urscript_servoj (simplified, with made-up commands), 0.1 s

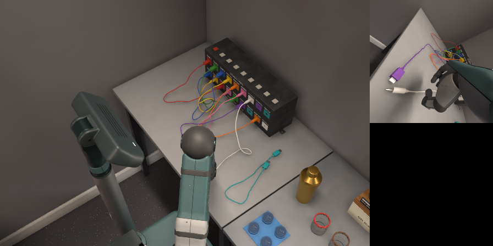R joints -47 36 132 -32 -23, 384 351 53, 29 -4 -96, 41 91 9, 11, tips 17 29 107, 18 65 108, 6 44 74. Torso joints 697. Base. Camera -132 -382 1497, 30 54 -78, 83 -55 -6
servoj([-0.8241, 0.6210, 2.3055, -0.5645, -0.4081])
rq_move(226)
set_thumb([0.017, 0.029, 0.107])
set_index([0.018, 0.065, 0.108])
set_middle([0.006, 0.044, 0.074])
set_torso([0.697])
set_base([0.000, 0.000, 0.0000])

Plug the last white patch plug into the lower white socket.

servoj([-0.8786, 0.6551, 2.3852, -0.7098, -0.7144])
set_thumb([0.018, 0.028, 0.106])
set_base([0.000, 0.000, 0.0001])
